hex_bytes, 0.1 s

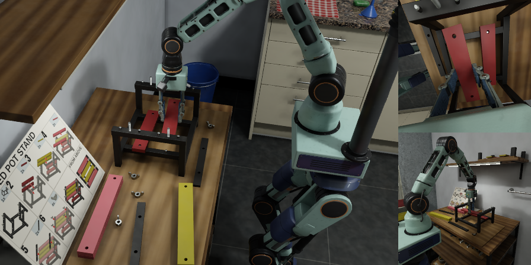R -45 915 1194, 1 100 0, -100 1 7, 44. Base. Camera 1064, 3 64 77, 100 -5 0

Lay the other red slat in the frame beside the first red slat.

80280187A7FC7FB82DC2C800800800
